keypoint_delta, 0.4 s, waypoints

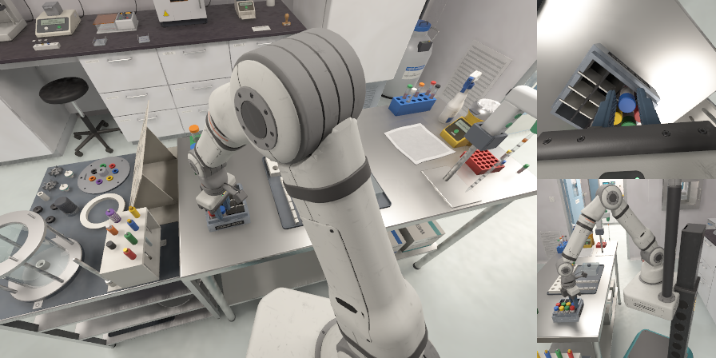R -137 627 386, 1 100 0, -50 0 -87, 28. Base. Head 13 51. Camera 699, 0 78 63, 100 0 0

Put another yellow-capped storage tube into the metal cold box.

R523470514 B500500500
